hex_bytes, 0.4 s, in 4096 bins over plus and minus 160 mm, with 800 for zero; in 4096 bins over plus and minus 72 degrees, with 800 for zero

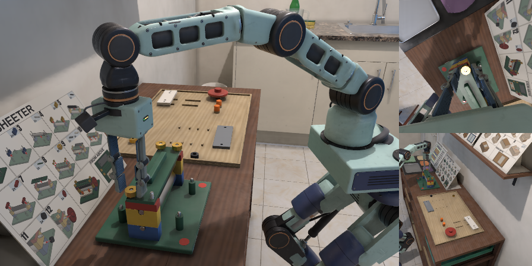R -143 397 586, 0 100 0, -93 0 37, 37. Base. Camera 548, 0 44 90, 100 1 0

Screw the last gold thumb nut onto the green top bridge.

5569C26AC8008025B3BB5800800800
